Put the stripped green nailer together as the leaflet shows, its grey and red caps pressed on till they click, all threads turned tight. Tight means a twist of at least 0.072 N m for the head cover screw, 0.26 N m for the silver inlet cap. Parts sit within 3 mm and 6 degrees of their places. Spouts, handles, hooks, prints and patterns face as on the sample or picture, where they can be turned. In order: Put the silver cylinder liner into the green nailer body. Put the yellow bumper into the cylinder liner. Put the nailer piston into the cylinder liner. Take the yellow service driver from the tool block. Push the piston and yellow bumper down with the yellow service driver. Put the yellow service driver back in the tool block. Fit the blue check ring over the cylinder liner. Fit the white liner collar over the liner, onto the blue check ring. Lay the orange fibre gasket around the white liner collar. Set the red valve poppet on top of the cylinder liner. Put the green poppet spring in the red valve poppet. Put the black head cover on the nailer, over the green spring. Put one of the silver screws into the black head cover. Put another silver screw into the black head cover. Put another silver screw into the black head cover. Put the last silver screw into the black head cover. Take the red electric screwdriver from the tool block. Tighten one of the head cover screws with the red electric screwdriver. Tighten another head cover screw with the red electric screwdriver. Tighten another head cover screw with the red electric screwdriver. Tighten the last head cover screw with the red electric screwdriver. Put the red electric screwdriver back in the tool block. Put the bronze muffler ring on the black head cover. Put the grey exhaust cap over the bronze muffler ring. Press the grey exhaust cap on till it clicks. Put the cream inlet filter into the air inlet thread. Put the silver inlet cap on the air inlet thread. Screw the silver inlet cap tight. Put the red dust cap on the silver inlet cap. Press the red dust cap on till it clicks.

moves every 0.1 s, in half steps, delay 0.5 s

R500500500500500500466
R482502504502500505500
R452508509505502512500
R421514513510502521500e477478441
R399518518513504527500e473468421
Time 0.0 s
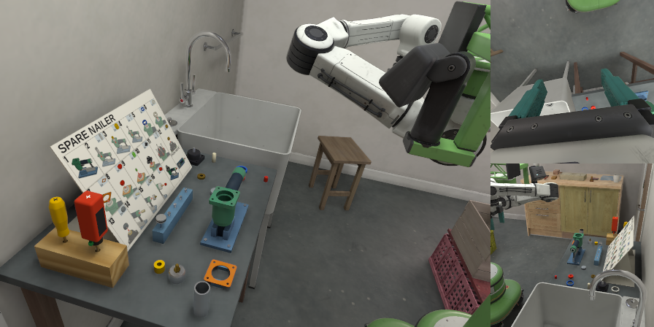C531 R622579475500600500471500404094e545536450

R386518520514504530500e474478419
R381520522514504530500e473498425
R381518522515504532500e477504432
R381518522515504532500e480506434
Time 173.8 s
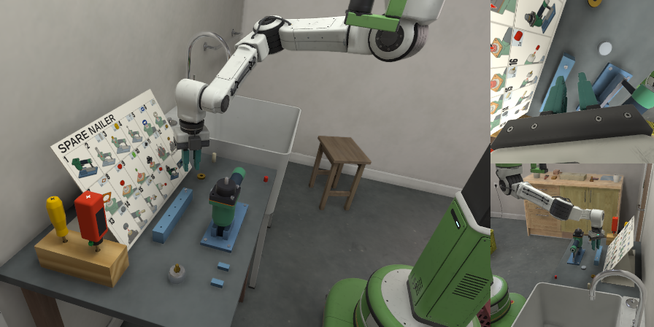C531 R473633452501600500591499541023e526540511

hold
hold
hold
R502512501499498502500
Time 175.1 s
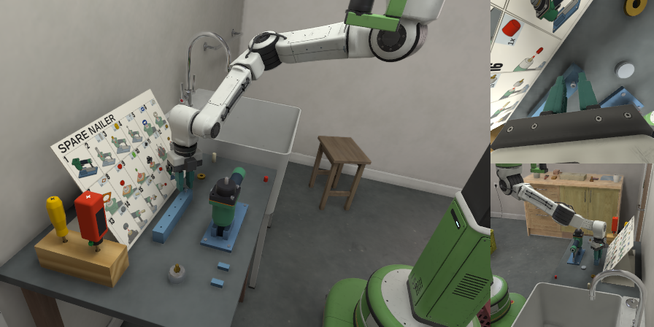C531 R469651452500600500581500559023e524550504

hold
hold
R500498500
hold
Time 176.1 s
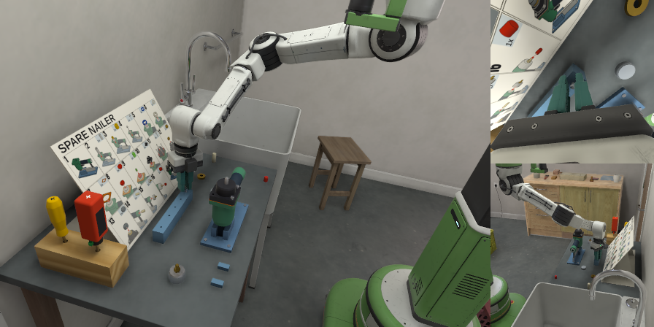C531 R469651452499600500581501559010e524551504

R500462500
R500454500
R500460500e495470509
R500474500
hold
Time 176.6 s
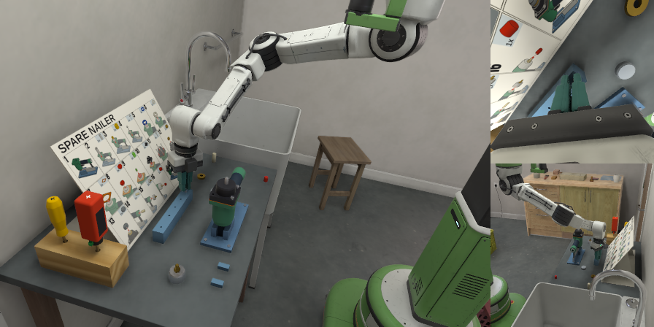C531 R469651452499600500581501559008e524551504

hold
hold
B499502500
B497509500
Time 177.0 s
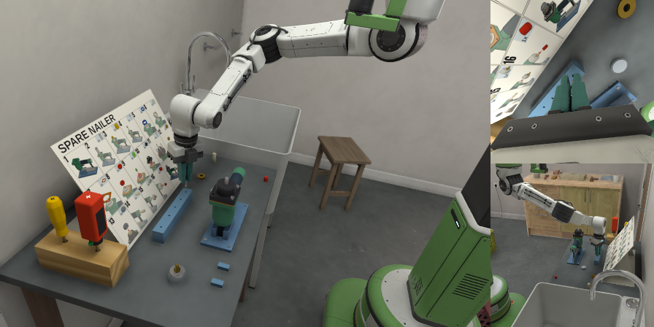C531 R469643452499600500581501559008e524546506

B495520500
B492529500
B490536500
B488541500
B487545501
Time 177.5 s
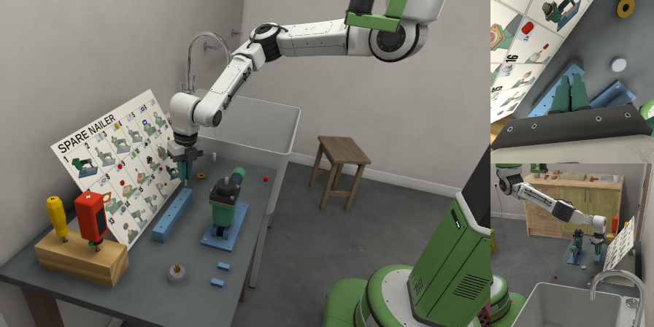C531 R469642451499600499581501559008e524544506

B487545501
B488543500
B489539500
B490532500
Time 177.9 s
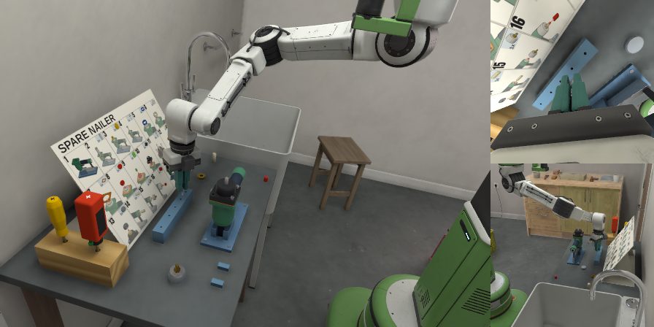C531 R469642437499600499581501559008e524544494

B493524500
B496514500
hold
hold
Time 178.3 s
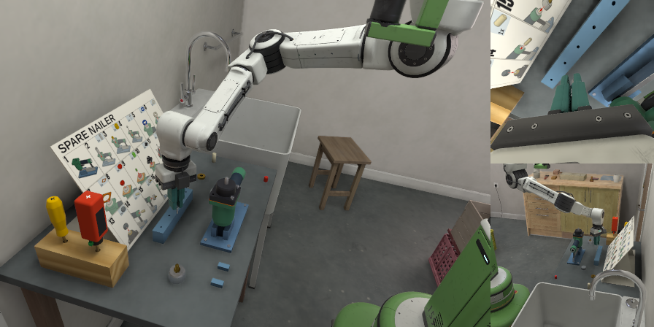C531 R469642419499600500581501559008e523544473

hold
R501500498
hold
hold
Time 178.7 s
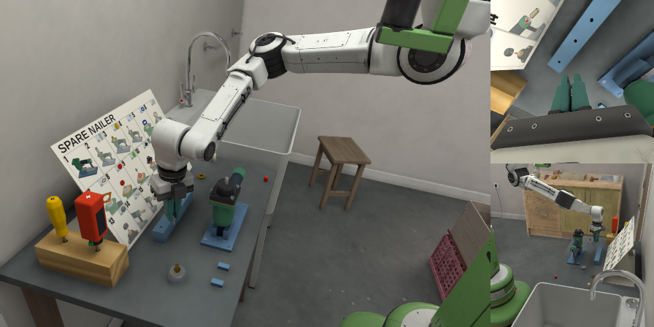C531 R468642407499600500581501559008e523544462

R500490500500494500500
R502480501500486500500
R504466500500478500500
R509458500500470500500
R513452500500466500500
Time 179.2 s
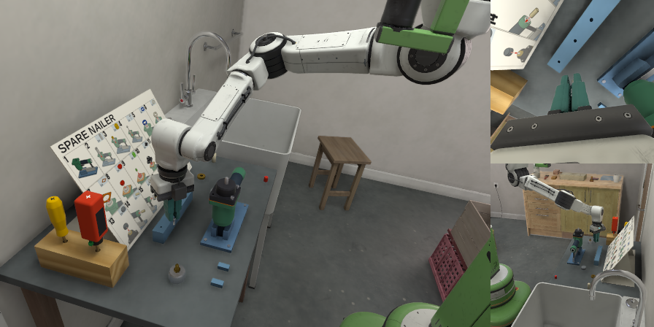C531 R468642407499600500581501559008e523544462

R517452502500464500500
R521454502501462498500e505458516
R524458501501462498500e504458513
R529462501500462500500e506460514
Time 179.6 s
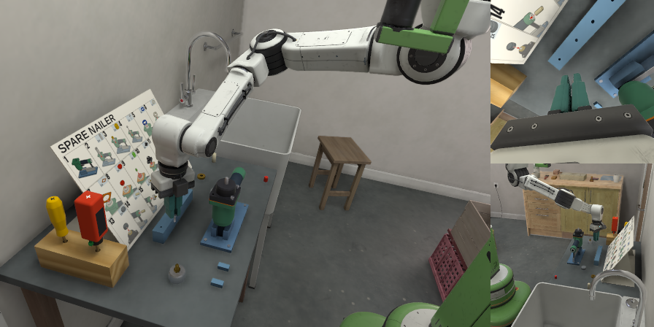C531 R469639408499600499575501566008e523542463

R532464503500464500500
R536464505500464500500
R537464503501462498500
R537468503501462498500
